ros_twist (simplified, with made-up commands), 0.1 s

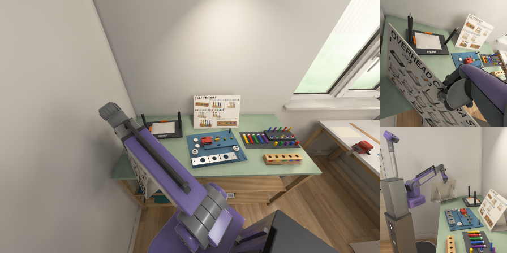R 561 -35 1117, 0 32 -95, -1 -95 -32, 0, tips 16 41 121, 23 55 121, 5 51 123, -8 29 67, -18 29 63. Base. Head -49 44. Camera 11 109 1667, 48 -54 -69, -75 -66 0

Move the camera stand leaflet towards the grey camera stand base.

twist: {linear: {x: 0.001, y: -0.031, z: 0.004}, angular: {x: 0.02, y: -0.03, z: 0.30}}
gripper: {position: 0.000}
thumb: {thumb_x: 0.000, thumb_y: 0.000, thumb_z: 0.000}
index: {index_x: 0.000, index_y: 0.000, index_z: 0.000}
middle: {middle_x: 0.000, middle_y: 0.000, middle_z: 0.000}
ring: {ring_x: 0.000, ring_y: 0.000, ring_z: 0.000}
little: {little_x: 0.000, little_y: 0.000, little_z: 0.000}
cmd_vel: {linear: {x: 0.000, y: 0.000}, angular: {z: 0.00}}
head: {pan: 0.00, tilt: 0.00}
